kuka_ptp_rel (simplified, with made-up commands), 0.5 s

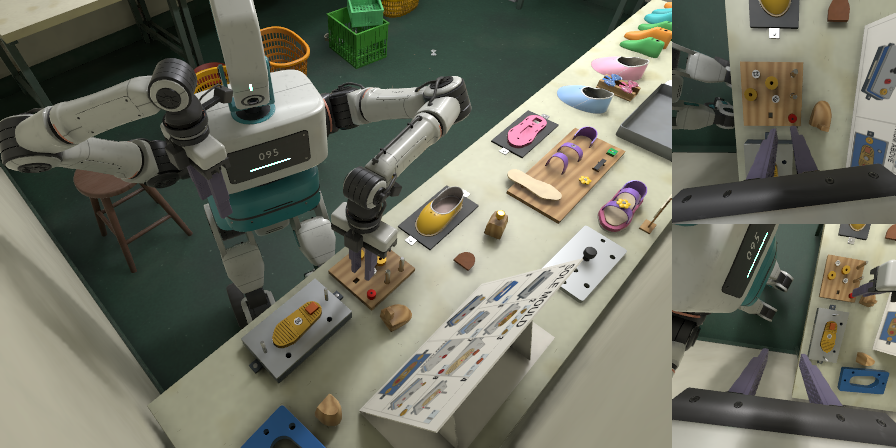R joints 150 35 -99 99 -37 108 -43, 300 -150 309, 0 0 -100, 94 35 0, 57. L joints 121 27 -105 95 117 -87 3, 447 99 111, 1 -1 -100, 87 49 0, 24. Torso joints 207. Base. Camera 943 -150 954, -59 23 -77, 40 92 -4

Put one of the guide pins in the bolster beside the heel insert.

L: PTP_REL {A1 -0.25, A2 10.33, A3 -3.41, A4 6.00, A5 -2.99, A6 1.17, A7 -0.70}
